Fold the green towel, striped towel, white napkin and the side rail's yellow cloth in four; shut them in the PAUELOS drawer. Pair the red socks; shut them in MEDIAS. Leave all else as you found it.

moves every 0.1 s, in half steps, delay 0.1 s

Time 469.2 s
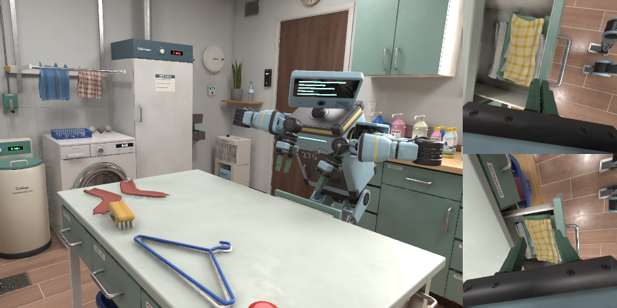C511 R559591622481597484575525562050e516537685 L597607591465593509575522562003e684553551

R472470551508500493500 L509524524501500494500
R472470551506500492500 L506524520500500496500
R472472551506500492500 L505526518500500496500
R471474553508502493500 L506528516500500496500
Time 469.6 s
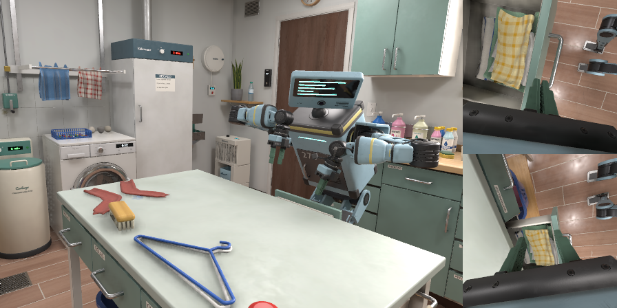C511 R553584633487598489576517563050e510535697 L598612596469595509576519562003e680555550

R471474553508500493500 L500530513
R472476551509500491500 L498532510
R469478552510500487500 L494536508497500501500
R470480550510500487500 L491538505e481514498
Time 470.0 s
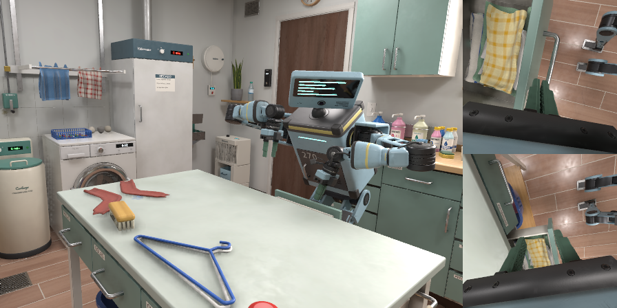C511 R547579644494600495577508564050e506536709 L598619598470595508576519562003e677558550

R474484543509500489500 L490534502498500504500e487508499
R481490531508500493500 L491524500e491510500
R491496516 L494512499e493510501
L498504499e495504502
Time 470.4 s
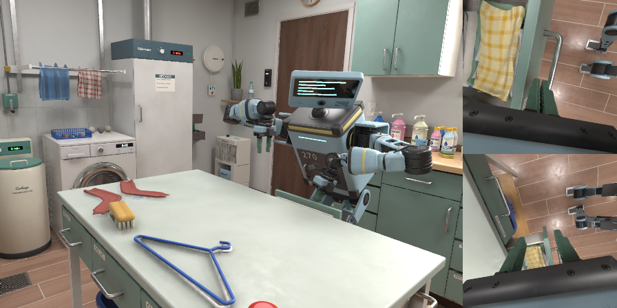C511 R542577651500600500577500564050e505537715 L596624599468595508576520562003e675560550

Le500498500
R500500500
hold
hold
hold
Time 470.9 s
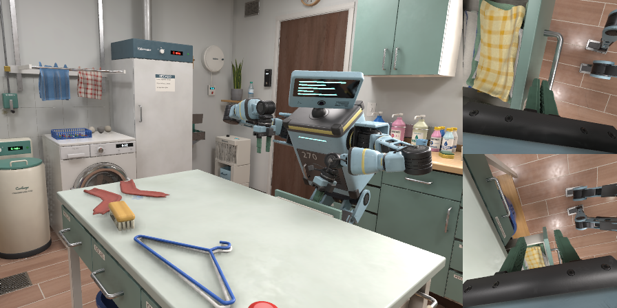C511 R542577651500600500577500564050e504537716 L596625599468594508576521562003e675560550

L494500495497500503500
L485500489496500505500
L478502481494498508500
L470502475491498511500
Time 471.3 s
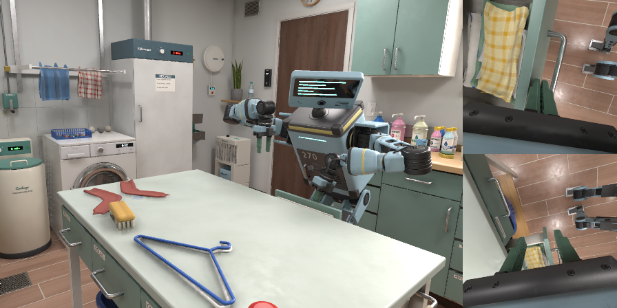C511 R542576651499600500577500564050e504537716 L595625597466594505575524562001e674560550

L459502466490500513500
R497502497501500498500 L456502462489500515500
L457502465486500516500
L459502466486498516500
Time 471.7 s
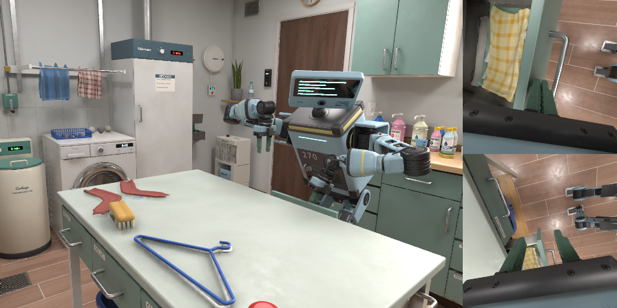C511 R542577651500600500577500564050e504537716 L588625592458591499573535559002e673562550

L459502466488498516500
L457500465488500516500
L457500465486500516500
L457500465486500516500e487504500
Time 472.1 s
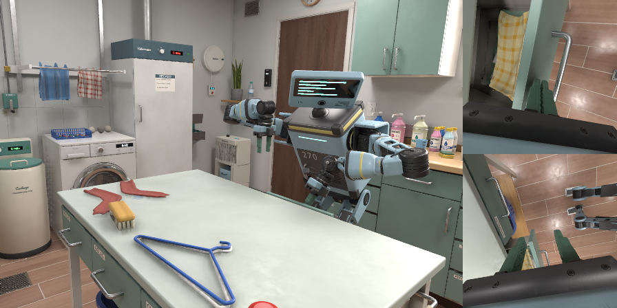C511 R543577651500600500577500564050e504537716 L581625586450586491568546557002e672564550

L457500465488500516500e488504501
L457502465489500515500e489506499
L459502466490500513500
L458502467489500515500
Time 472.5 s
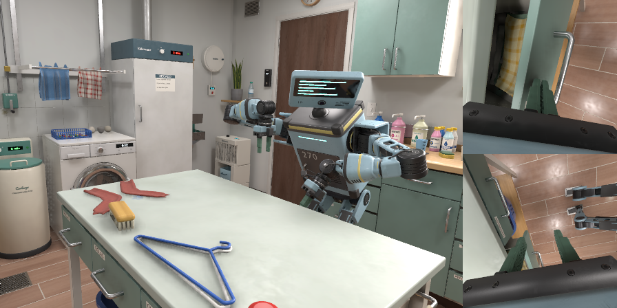C511 R543577651500600500577500564050e504537716 L575626581443581486565555553002e670564549

L458502467489500515500
L460504468489500515500
L464504473490500513500
L472504479491500509500
